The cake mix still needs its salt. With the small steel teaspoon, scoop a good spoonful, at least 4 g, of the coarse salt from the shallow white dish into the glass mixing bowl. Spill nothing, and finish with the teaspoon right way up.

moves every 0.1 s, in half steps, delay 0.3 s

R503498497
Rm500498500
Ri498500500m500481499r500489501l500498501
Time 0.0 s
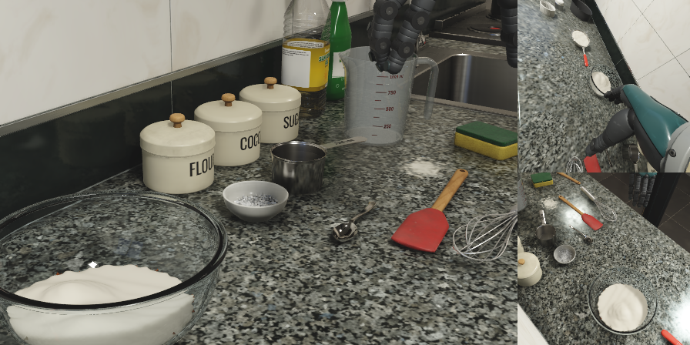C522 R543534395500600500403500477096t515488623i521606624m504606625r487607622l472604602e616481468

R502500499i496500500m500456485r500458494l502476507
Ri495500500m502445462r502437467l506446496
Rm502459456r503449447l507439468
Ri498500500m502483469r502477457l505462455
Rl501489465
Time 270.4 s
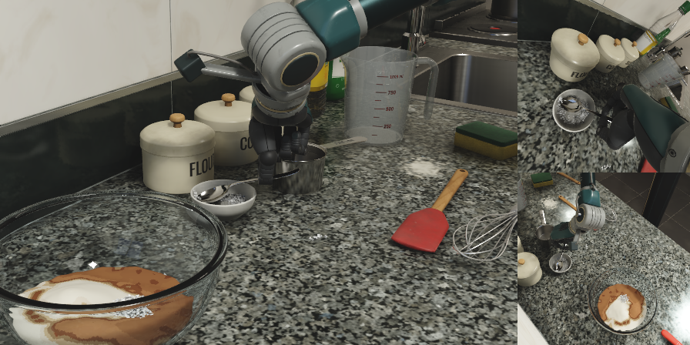C522 R504590452497600496502504600000t518537606i519552608m507545564r490542557l478541552e581512451

R517508494498506535500
R517504494498508535500
R517500494497508533500
R513496495497508527500
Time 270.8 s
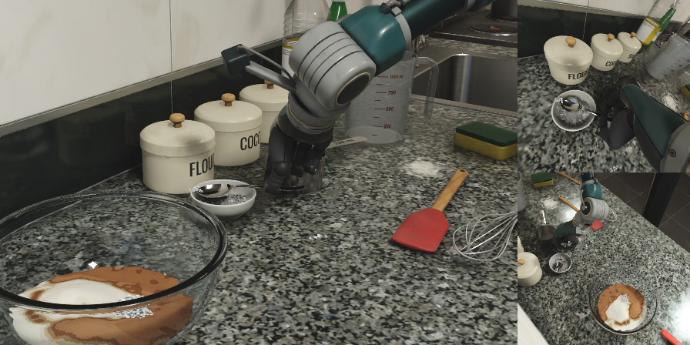C522 R505592452471595495504507600000t518537606i519552608m507545564r490542557l478541552e589512459

R509494495499506520500
R505496496
hold
R504498499
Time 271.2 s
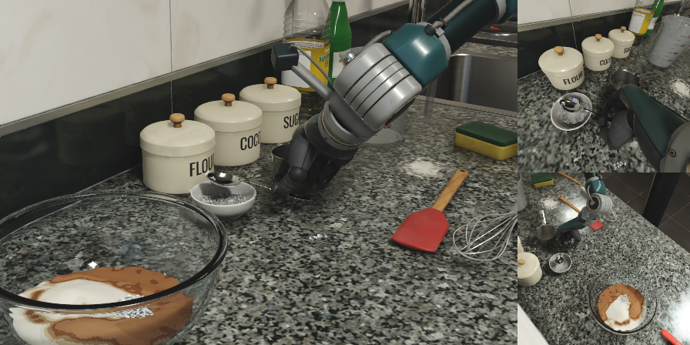C522 R507592451449586496508510599000t518537606i519552608m507545564r490542557l478541552e595514463

hold
R504498499501500502500
hold
hold
hold
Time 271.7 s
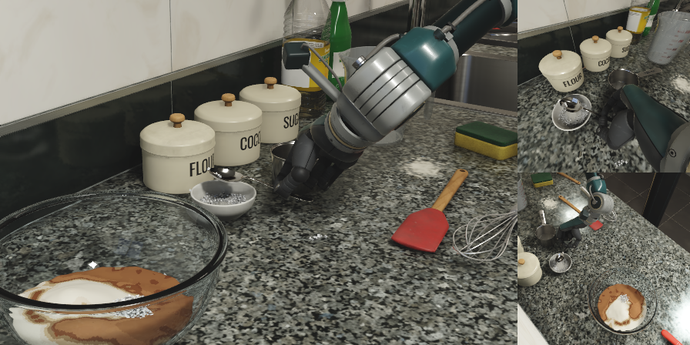C522 R507592451445583497509510599000t518537606i519552608m507545564r490542557l478541552e596514464

hold
R503494497499502492500
R505490496500502483500
R505484496501504474500
R507482495500506466500
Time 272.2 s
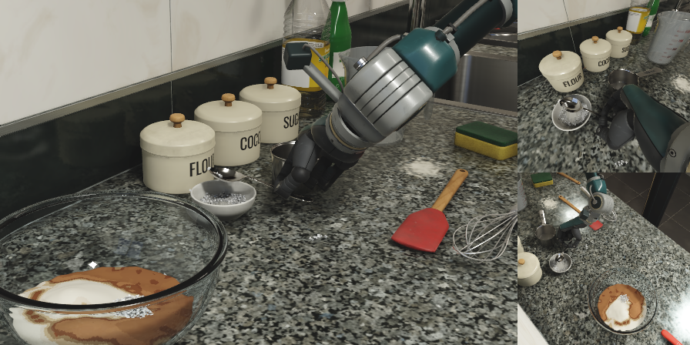C522 R508592451445584497509510599000t518537606i519552608m507545564r490542557l478541552e596515464

R506482493499506464500
R507482495499506464500
R507482495501506463500
R505482496501504461500
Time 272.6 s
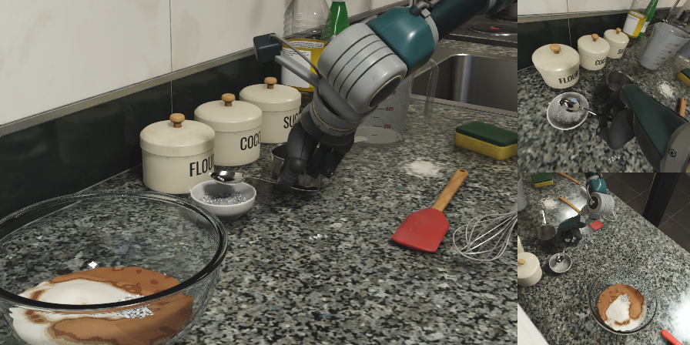C522 R509590450465593498514508599000t518537606i519552608m507545564r490542557l478541552e592513461

R502484499501502461500
R498486501501502463500
R494486502501502463500
R495486504501500463500
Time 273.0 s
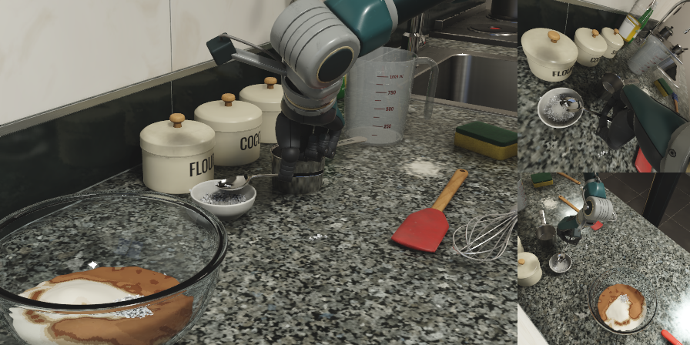C522 R511586450492600498519504598000t518537606i519552608m507545564r490542557l478541552e585511455

R497490503499502464500
R494492502500506466500
R491498499499512475500
R489504498499516485500
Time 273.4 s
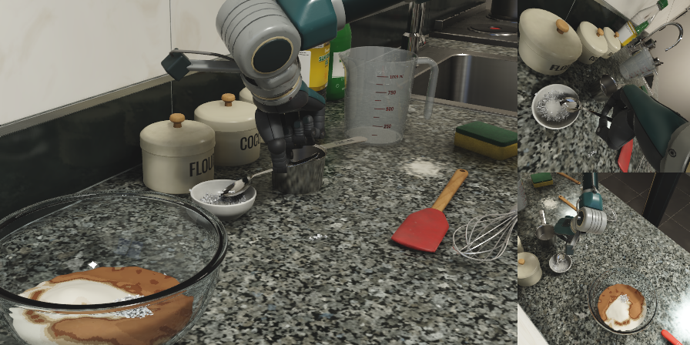C522 R511584450521598498520498598000t518537606i519552608m507545564r490542557l478541552e576512444

R486506497501518497500
R483506496503520509500
R486506492506518517500
R494506489505516519500
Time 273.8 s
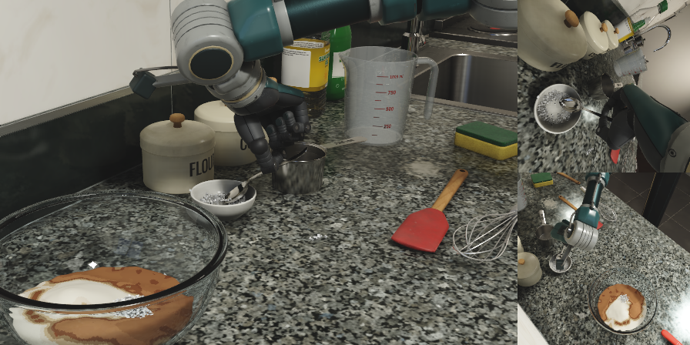C522 R508584450536593493529496596000t518537606i519552608m507545564r490542557l478541552e566518427

R498508490506516521500
R501508491505514524500
R505510490506512528500
R507510491507510530500
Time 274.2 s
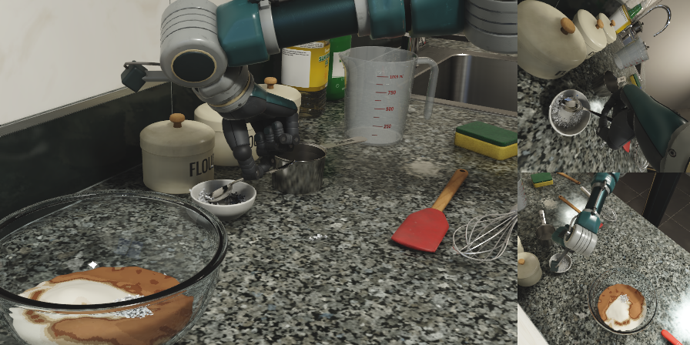C522 R504586448524597492542497591000t518537606i519552608m507545564r490542557l478541552e564523419

R509512490509506529500e525482550
R509512490509504531500e526482546
R512512491510502533500
R515512494513498534500
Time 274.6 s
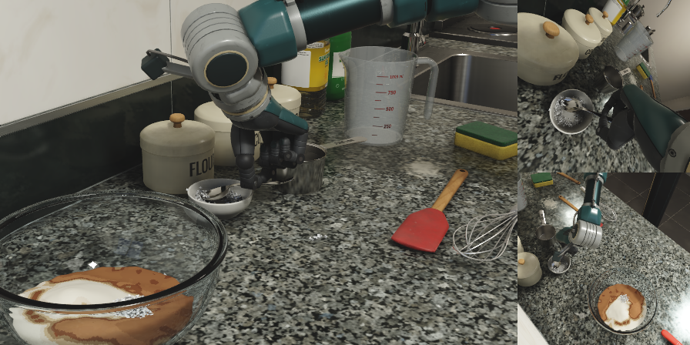C522 R503589447503600496550502587000t518537606i519552608m507545564r490542557l478541552e569518432

R516510498511494534500
R517506500509490535500
R517502500506484534500
R517498500505480530500
